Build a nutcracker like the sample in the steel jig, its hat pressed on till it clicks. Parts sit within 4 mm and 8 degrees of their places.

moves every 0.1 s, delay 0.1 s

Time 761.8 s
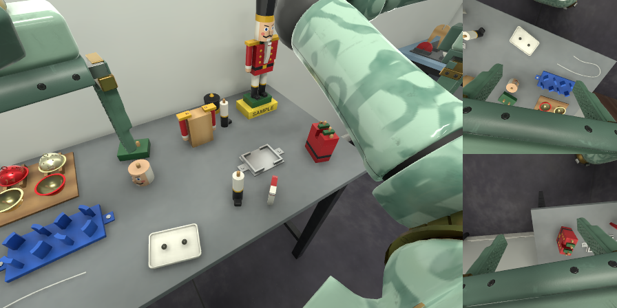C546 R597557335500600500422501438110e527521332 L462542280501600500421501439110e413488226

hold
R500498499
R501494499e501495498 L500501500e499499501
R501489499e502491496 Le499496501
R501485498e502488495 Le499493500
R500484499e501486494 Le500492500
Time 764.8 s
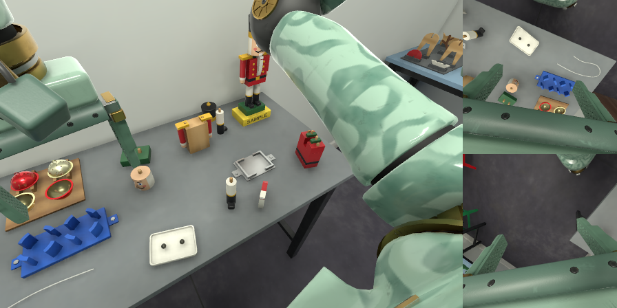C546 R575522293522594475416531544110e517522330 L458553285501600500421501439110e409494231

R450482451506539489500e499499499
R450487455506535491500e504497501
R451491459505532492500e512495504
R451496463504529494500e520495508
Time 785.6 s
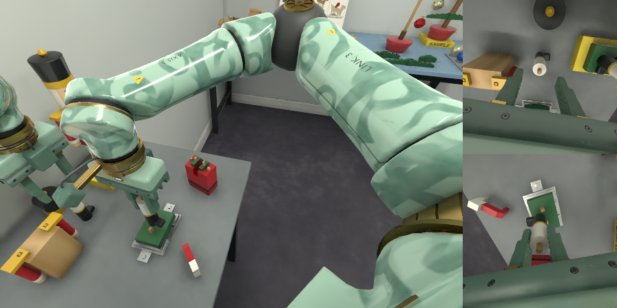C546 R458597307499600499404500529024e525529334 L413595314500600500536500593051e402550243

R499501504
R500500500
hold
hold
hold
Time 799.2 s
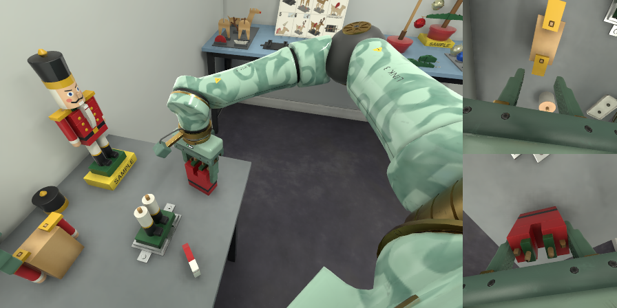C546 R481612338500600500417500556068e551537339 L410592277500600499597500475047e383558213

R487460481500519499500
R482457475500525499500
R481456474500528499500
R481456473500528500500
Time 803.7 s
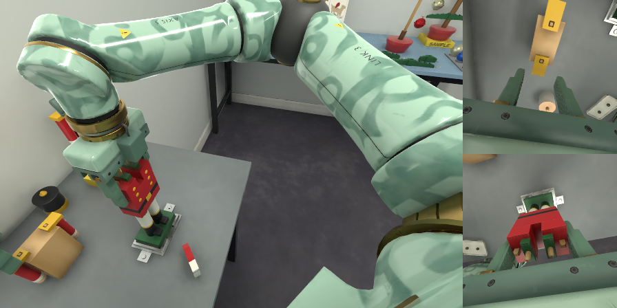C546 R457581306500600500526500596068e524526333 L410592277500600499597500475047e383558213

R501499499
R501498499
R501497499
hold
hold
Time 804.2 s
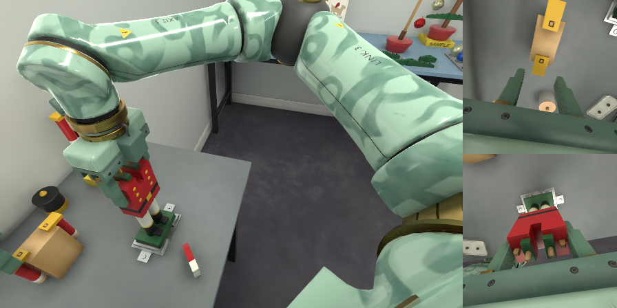C546 R457581306500600500526500596068e525526333 L410592277500600499597500475047e383558213

R500500499
R500503499
R501505500
R501505500
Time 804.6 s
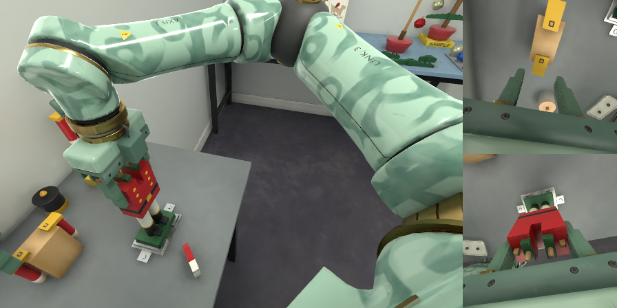C546 R457582306500600500526500596068e524527334 L410592277500600499597500475047e383558213

R501505499
R500505499
R500505499
R500504500
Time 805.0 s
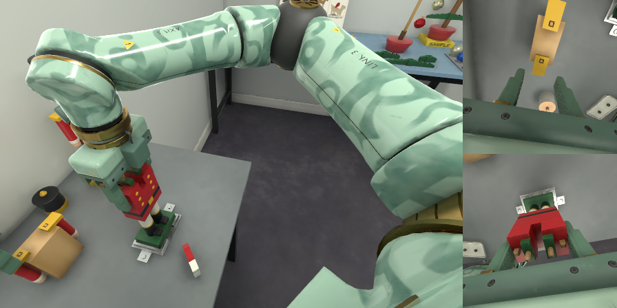C546 R457584305500600500526500596068e524528334 L410592277500600499597500475047e383558213

R501505500
hold
R501499500
hold
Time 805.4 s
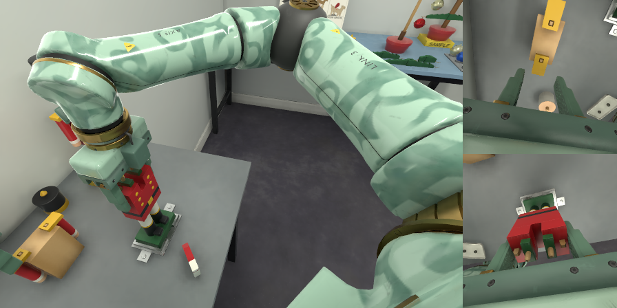C546 R457584306499600500526500596068e524528334 L410592277500600499597500475047e383558213

hold
hold
hold
hold
R501500499500500500522
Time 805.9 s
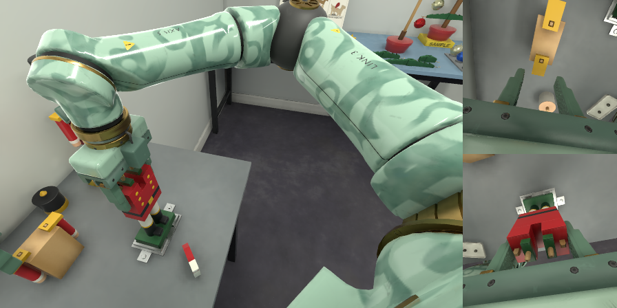C546 R457584306500600500526500596068e524528334 L410592277500600499597500475047e383558213

hold
hold
hold
hold
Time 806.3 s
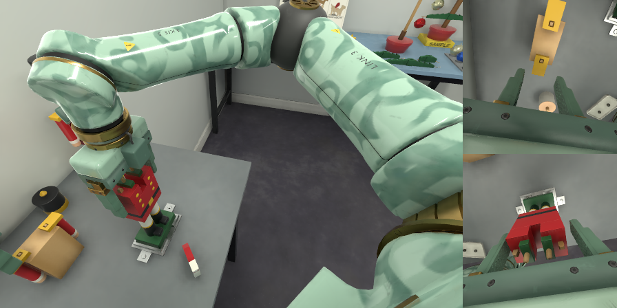C546 R457584305500600500526500596090e524528334 L410592277500600499597500475047e383558213

hold
R500487500
R500474500
R500467499
R503469498500501499500
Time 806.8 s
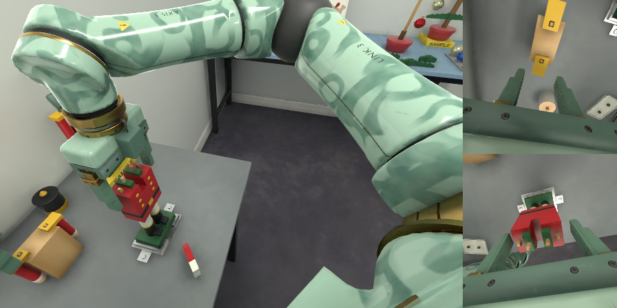C546 R457575305500600500526500596090e525523333 L410592277500600499597500475047e383558213

R512475490500509499500
R521483480500517499500
R527501476501521500500
R528519475500522499460
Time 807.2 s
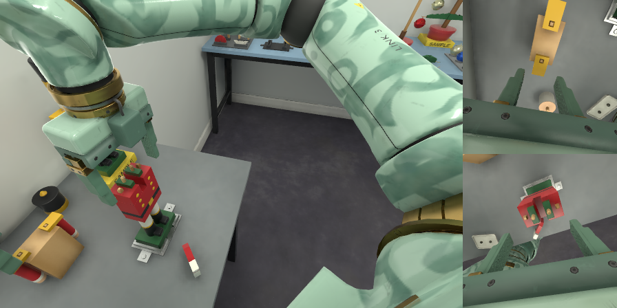C546 R465569299500600500546500589090e528520333 L410592277500600499597500475047e383558213

R526532476500521499460
R524537478500519499460
R523538478500518499486
R523537479500518499500
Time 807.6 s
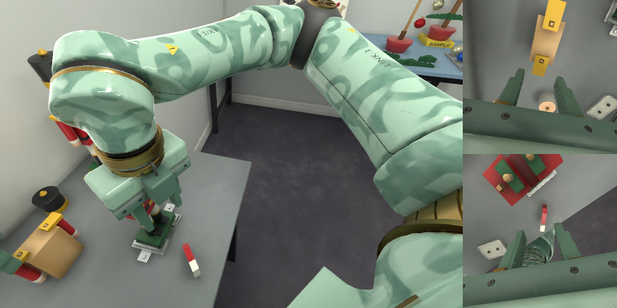C546 R475584289500600500569500572040e530532336 L410592277500600499597499475047e383558213

R523537479500518500500
R522536480500518500500
R517532484500514500500
R511527489500509499500
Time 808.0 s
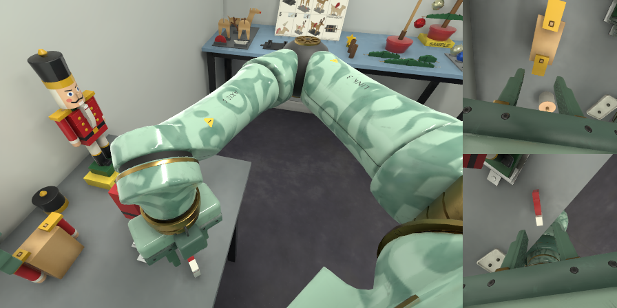C546 R483600281500600500585500553040e530544336 L410592277500600499597500475047e383558213

R505516495
R502505498500501500500
hold
hold
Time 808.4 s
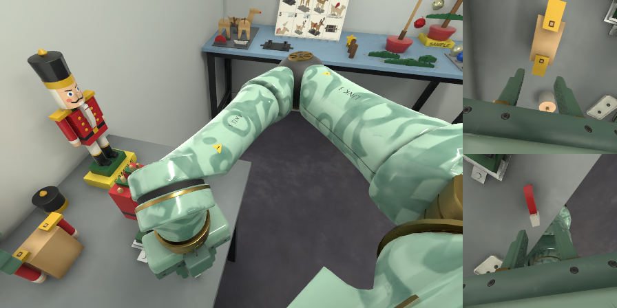C546 R485604279500600500587500549040e530547336 L410592277500600499597500475047e383558213

R498510498
R496520496500501501500
R497526496
R499527498
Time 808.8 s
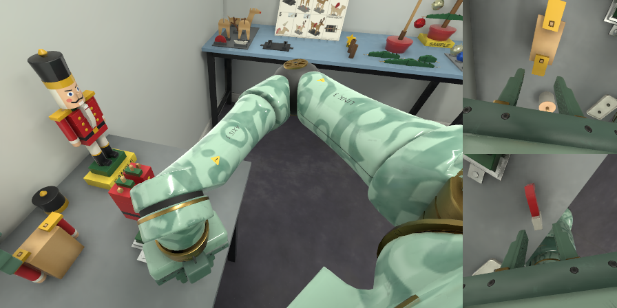C546 R484611278500600500587500549040e529552335 L410592277500600499597500475047e383558213

R500524499
R501518499
R501510500
R500503500500500500500
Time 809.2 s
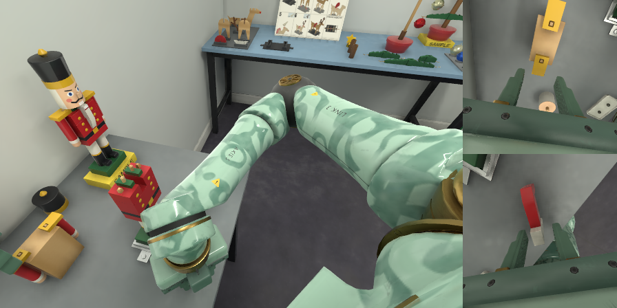C546 R484619278500600500587500549040e530557334 L410592277500600499597500475047e383558213

hold
R500499499500500500460
hold
hold
